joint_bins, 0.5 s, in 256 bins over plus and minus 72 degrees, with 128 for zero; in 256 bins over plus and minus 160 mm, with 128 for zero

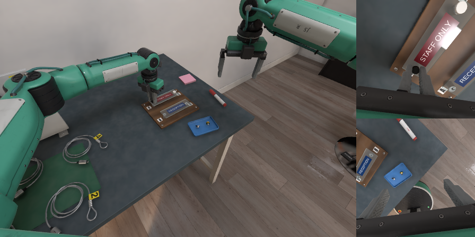R joints 100 30 -88 80 -83 98 -129, 674 -162 1049, 0 0 -100, 0 -100 0, 110. L joints 84 24 -92 64 87 -83 -167, 741 174 848, 0 1 -100, -46 -89 -1, 15. Torso joints 587. Camera 136 6 1378, 68 5 -73, 8 -100 0

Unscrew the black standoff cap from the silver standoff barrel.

128 128 128 128 128 127 128 255 126 128 130 127 126 127 199 1 131
